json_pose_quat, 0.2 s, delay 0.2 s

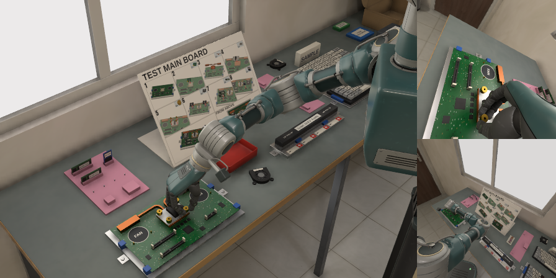R 510 112 851, -6 -4 -100, 83 56 -8, 8, tips 16 34 124, 23 57 124, 6 57 124, -9 41 57, -22 41 52. Base. Camera 189 948 1802, 23 -75 -63, -96 -29 0
{"arm": {"position": [0.510, 0.112, 0.851], "rotation": [0.018, -0.470, -0.882, 0.035], "gripper": 0.008, "thumb": [0.016, 0.034, 0.124], "index": [0.023, 0.057, 0.124], "middle": [0.006, 0.057, 0.124], "ring": [-0.009, 0.041, 0.057], "little": [-0.022, 0.041, 0.052]}, "base": [0.000, 0.000, 0.000]}

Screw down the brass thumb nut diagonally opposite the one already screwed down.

{"arm": {"position": [0.511, 0.112, 0.857], "rotation": [0.006, -0.135, -0.990, 0.047], "gripper": 0.011, "thumb": [0.017, 0.033, 0.124], "index": [0.023, 0.059, 0.124], "middle": [0.006, 0.059, 0.124], "ring": [-0.010, 0.041, 0.057], "little": [-0.022, 0.041, 0.053]}}
